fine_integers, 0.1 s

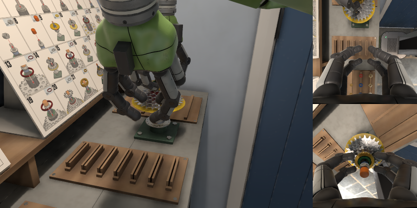R 515 -73 111, 0 0 -100, -53 -85 0, 41, tips 18 -29 131, 18 29 131, -18 28 131, -18 -28 131. L 491 104 145, 0 -42 -91, -100 0 0, 13, tips 19 15 147, 18 -14 147, -18 -14 147, -18 15 147. Base. Camera 397 435 300, 22 -89 -41, -97 -24 2
51539,-7273,11080,30208,-8605,18,4121,1815,-2866,13100,1842,2855,13055,-1842,2834,13086,-1842,-2849,13075,49104,10389,14452,19770,-19803,4351,1262,1859,1452,14667,1842,-1410,14652,-1842,-1407,14655,-1842,1465,14650,0,0,0

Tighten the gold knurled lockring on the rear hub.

51541,-7247,11114,31411,-82,4,4076,1817,-2860,13101,1842,2862,13046,-1842,2826,13075,-1842,-2768,13062,49107,10388,14450,19773,-19805,4349,1276,1859,1413,14659,1842,-1404,14647,-1842,-1417,14650,-1842,1475,14646,-1,-16,-5
